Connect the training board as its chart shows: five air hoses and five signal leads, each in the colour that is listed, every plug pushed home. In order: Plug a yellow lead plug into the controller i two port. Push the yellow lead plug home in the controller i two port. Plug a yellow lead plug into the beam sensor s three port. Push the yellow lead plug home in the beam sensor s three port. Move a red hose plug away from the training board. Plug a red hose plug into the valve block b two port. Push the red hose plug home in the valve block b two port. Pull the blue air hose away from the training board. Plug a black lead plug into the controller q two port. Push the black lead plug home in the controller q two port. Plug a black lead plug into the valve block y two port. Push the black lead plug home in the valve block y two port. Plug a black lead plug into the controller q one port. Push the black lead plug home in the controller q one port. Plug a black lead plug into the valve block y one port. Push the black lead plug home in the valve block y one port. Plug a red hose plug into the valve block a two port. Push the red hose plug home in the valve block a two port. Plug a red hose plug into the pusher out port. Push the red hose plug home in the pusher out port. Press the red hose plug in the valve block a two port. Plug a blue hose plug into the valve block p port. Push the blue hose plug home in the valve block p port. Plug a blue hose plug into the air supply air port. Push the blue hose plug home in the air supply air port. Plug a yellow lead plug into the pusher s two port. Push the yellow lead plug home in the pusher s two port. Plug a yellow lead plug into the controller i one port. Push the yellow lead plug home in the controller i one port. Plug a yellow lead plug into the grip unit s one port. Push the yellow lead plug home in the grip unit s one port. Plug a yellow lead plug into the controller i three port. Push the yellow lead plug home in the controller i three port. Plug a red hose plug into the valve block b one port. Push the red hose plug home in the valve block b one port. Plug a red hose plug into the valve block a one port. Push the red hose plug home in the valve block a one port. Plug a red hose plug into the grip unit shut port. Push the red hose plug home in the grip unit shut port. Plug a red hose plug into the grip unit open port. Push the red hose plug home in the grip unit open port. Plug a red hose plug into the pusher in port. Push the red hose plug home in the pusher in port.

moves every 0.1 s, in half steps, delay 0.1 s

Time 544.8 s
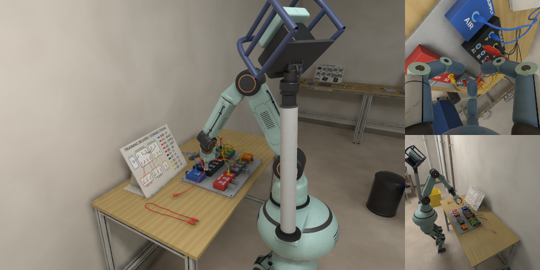C523 R504675557503581559514441580030t500477633i520511633m480511632e546552501

R489508446
R487508446
R489510446
R489510448
R489512448
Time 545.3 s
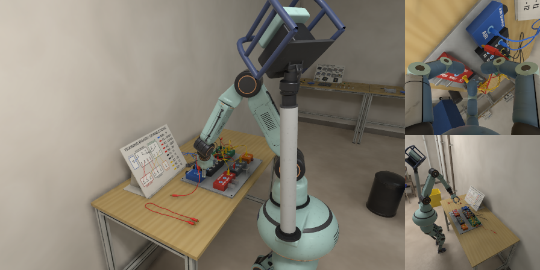C523 R501677543503581559514441580030t500477633i520511633m480511632e543553495

R491514448
R491514446
R489516446
R491518450
R493520451
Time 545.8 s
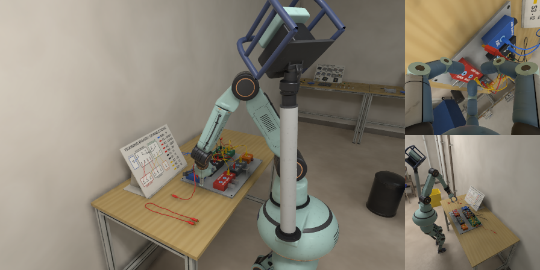C523 R498681528503581559514441580030t500477633i520511633m480511632e538555490

R493524451
R492528453
R492532457
R493532459
R496526469
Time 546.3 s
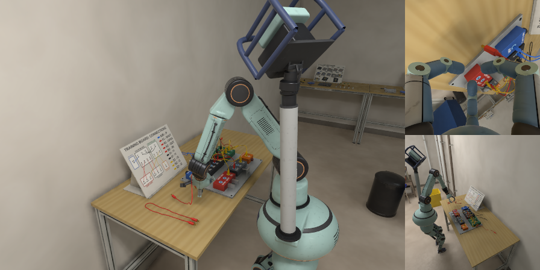C523 R496688516503581559514441580030t500477633i520511633m480511632e531559485

R496522481
R497526490
R497530492
R497522494
hold
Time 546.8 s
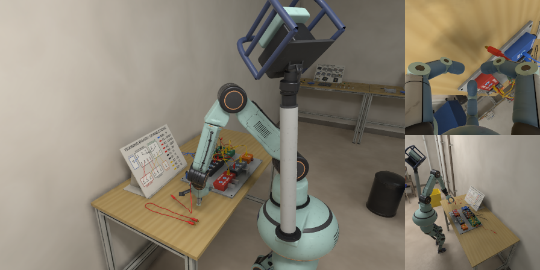C523 R495696511503581559514441580030t500477633i520511633m480511632e524565481

hold
hold
hold
hold
hold
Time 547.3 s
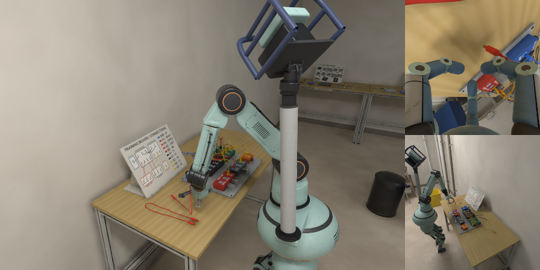C523 R495696511503581559514442580030t500477633i520511633m480511632e524565481

hold
hold
R498502502503492492500t500492500i506504500m494504500
R495504505508486483500
R491508507514478474500
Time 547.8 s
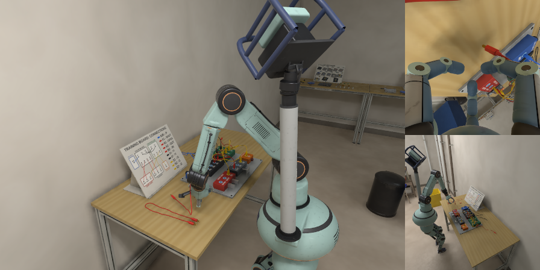C523 R495696511503580559510441580032t500476633i521512633m479512632e524565481

R489510509516472468500
R489510509517468464500
R488508511517468464500
R490506513519468464500
R490504513519468464500
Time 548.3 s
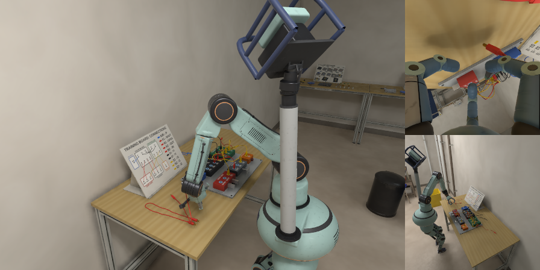C523 R492698514509568573468432566044t500469633i526515633m474515632e514575477

R492502513519468462500
R492500515519468464500
R491498519519468464500
R493496519517472466500
R496498514514478474500
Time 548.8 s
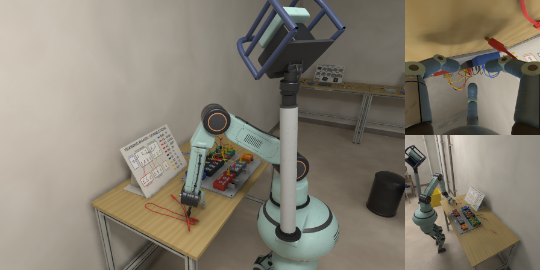C523 R490698519506551586430441540044t500469633i526515633m474515632e509583474

R497498510511482479500
R497498510511482481500
R496496512511482479500
R499498508506488487500
R499500504503496494500
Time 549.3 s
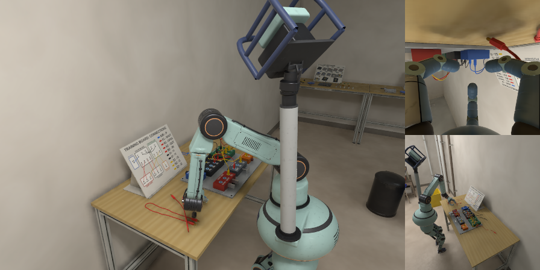C523 R488697522500541591413454521044t500469633i526515633m474515632e507587474

hold
hold
hold
R512500500498500502500t500502500i497498500m503498500
R526500500t500503500i495497500m504497500
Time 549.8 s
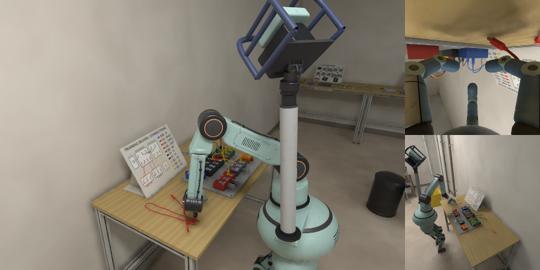C523 R489697522500541591413455520044t500469633i526515633m474515632e507587474

R538498501496500499500
R544498500494500499500t500506500i496497500m504498500
R547496496
R545492494496502499500t500504498i494497497m505497497
R538480491486500500500t500502500i499500500m501499500
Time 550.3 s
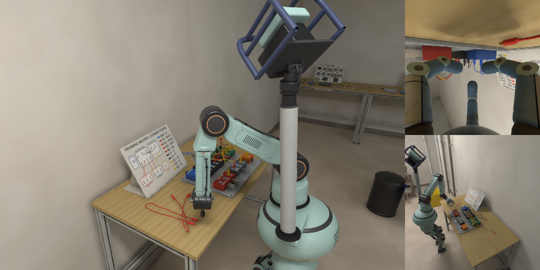C523 R500696522499544590413456521031t500476633i520511633m480512632e510582474

R528470488476496499500t500502498i495497497m505497498
R515470490478496499500t500498501i502501501m499501502
R507476493482498500500t500500501m499501501
R501476492478498499500
R501472490476496499500
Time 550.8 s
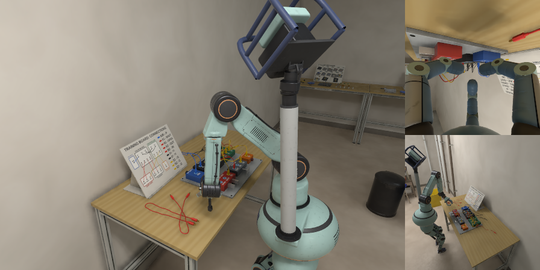C523 R505690519497560580412460526028t500477633i519511632m481511632e523566478

R503480494484496500500
hold
hold
R498500500
R500500500500500498500t500501500i499500500m501500500
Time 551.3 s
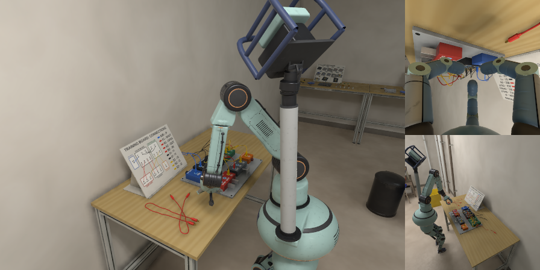C523 R505687518496567574411463528029t500478633i519511632m481511632e528561480

R498500502498492488500t500504498i495497498m505497498
R492500503495484475500t500503500i497498500m503498500
R485500504495476465500t500505498i494496497m506496497
R477500505493470459500t500499501i501500501m499500501
R467500508492468457500t500503499i495497498m505497498
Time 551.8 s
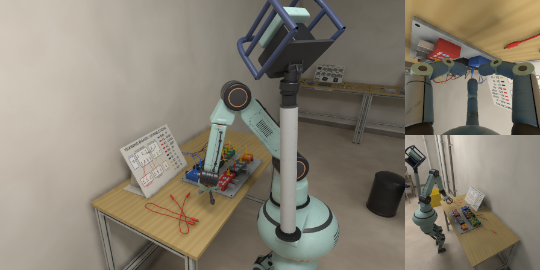C523 R503687518500570572403483516018t500482632i515508631m485508631e529561481

R460500509490466454500t500499501i502501502m498501502
R454500510490464454500
R450498511488464456500
R448500511487464458500
R448502513487462458500
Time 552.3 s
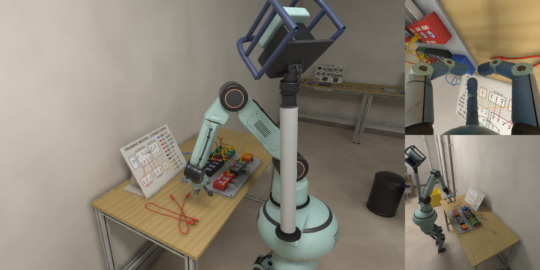C523 R491687521508575566404525484021t500481632i516509633m484509632e526563485

R446506513486462458500
R446512513484460457500
R448522511482458457500
R454530510481458459500
R467530508484464468500
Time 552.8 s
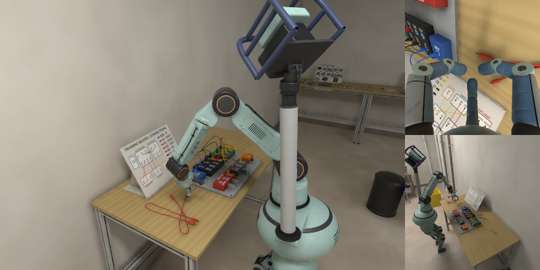C523 R479690523516579559429551451021t500481632i516509633m484509633e520570488

R479528505489472474500
R487542504487470474500
R488556502484468472500
R492540501488478482500
hold
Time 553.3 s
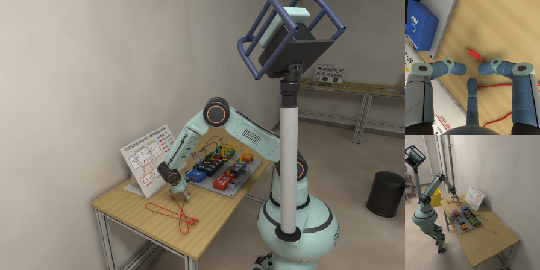C523 R472702525523582553467558425021t500481632i516509633m484509633e511582491

hold
hold
R509506509502500500500
R517512521
R521520525502498498500
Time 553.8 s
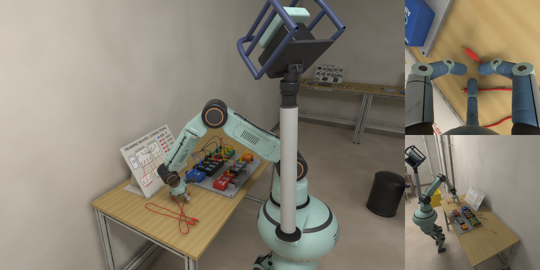C523 R474704526522582553469558425021t500481632i516509633m484509633e511582492

R521524523
R514520516502498500500
R507514509
R503514506
R503518506
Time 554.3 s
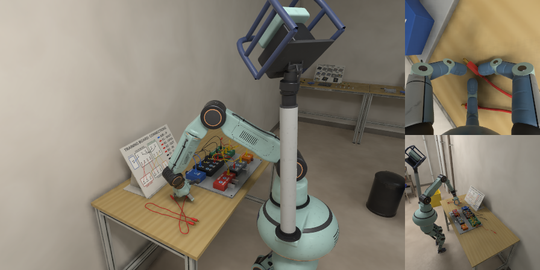C523 R477708531522581555470559425021t500481632i516509633m484509633e510584494

R503512504
hold
Ri500501500m500501500
hold
Rt500505500i496498500m504499500
R500504500
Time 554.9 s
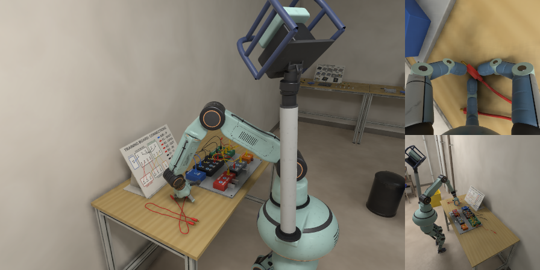C523 R478710531521581555470559425020t500482633i516508632m484508632e509585494

R498504500t500505500i496498500m504498500
R498504498t500504500i496499500m504498500
Rt500501499i497499499m503499499
R502506500t500502498i495498497m505499497
Rt500502498m505499497
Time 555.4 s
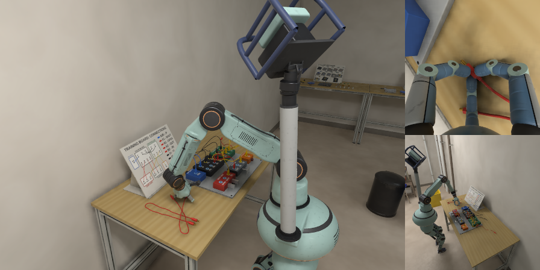C523 R477711531521581555470559425010t500488632i512505632m488505632e509585494

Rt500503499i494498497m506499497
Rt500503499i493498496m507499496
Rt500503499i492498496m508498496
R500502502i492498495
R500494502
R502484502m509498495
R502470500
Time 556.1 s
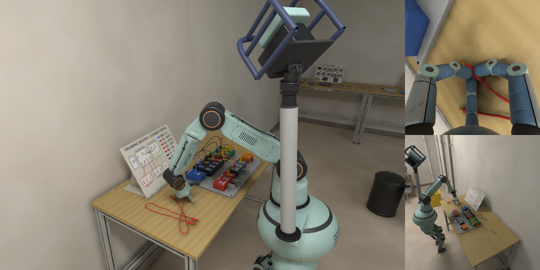C523 R478710531522581555470559425007t500491630i512505632m488505632e510584494

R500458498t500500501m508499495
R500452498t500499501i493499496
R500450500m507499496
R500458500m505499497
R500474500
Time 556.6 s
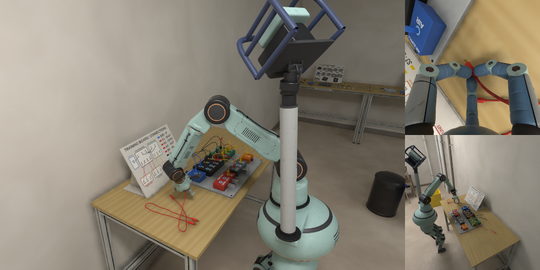C523 R478699531521581555470559425007t500490631i511505632m489505631e514577493

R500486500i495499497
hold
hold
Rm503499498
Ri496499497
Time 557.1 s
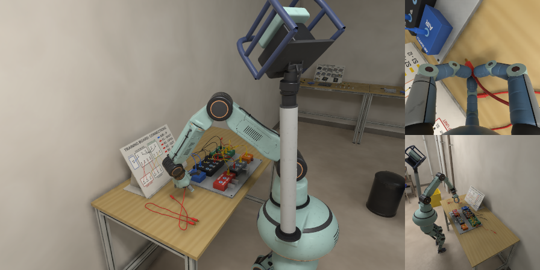C523 R478695531522581555470559425006t500489631i510505632m490505631e516575493

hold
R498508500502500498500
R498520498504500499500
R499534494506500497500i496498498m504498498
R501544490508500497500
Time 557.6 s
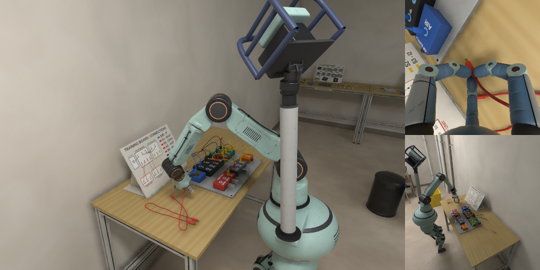C523 R478698531522579556470561426006t500489631i510505631m489505632e513579492

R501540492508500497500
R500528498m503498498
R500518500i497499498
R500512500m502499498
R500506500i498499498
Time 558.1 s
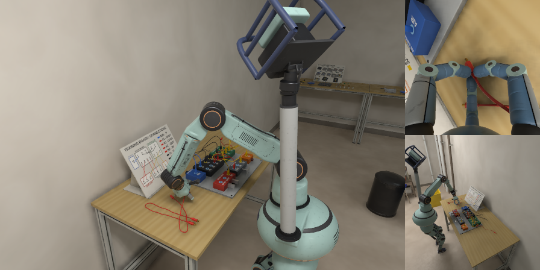C523 R478706530524576560472565429006t500489632i510505632m489505632e509585491

Rt500501500
hold
Ri497498498
hold
hold
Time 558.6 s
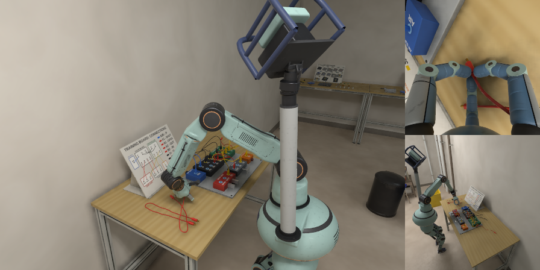C523 R478707530524576560472564429006t500489632i510505632m489505631e509585491

Ri499499499m501499499
Rt500500499i500501500m501500500
R498502500t500498500i502501500m498501500
Rt500495500i504502500m496502500
Rt500493501i506503500m494504500
